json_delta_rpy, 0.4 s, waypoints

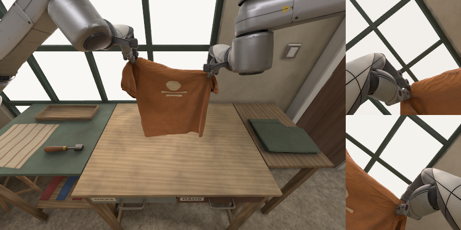R 663 -135 1250, 50 4 -86, 86 7 50, 0, tips 17 42 136, 20 58 136, 8 57 137, -11 51 132. L 661 139 1304, 50 -4 -87, -86 8 -50, 0, tips 17 -43 135, 26 -55 136, 6 -54 136, -11 -51 131. Base. Head 0 39. Camera 142 0 1473, 78 0 -63, 0 -100 0

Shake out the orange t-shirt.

{"right": {"position": {"x": 27.6, "y": 0.2, "z": -4.0}, "rotation": {"roll": 0.0, "pitch": 0.0, "yaw": 1.6}, "thumb": {"thumb_x": 4.7, "thumb_y": 35.2, "thumb_z": -16.7}, "index": {"index_x": 1.8, "index_y": -20.1, "index_z": -9.0}, "middle": {"middle_x": -2.5, "middle_y": -13.4, "middle_z": -7.2}}, "left": {"position": {"x": 28.0, "y": 0.8, "z": -5.5}, "rotation": {"roll": -0.1, "pitch": 0.0, "yaw": -0.3}, "thumb": {"thumb_x": 3.8, "thumb_y": -32.8, "thumb_z": -15.8}, "index": {"index_x": -5.3, "index_y": 19.8, "index_z": -9.3}, "middle": {"middle_x": -0.3, "middle_y": 10.4, "middle_z": -5.5}, "ring": {"ring_x": 0.0, "ring_y": 0.1, "ring_z": -0.2}}, "base": {"forward": 0.0, "left": -0.1, "turn_left": 0.0}}
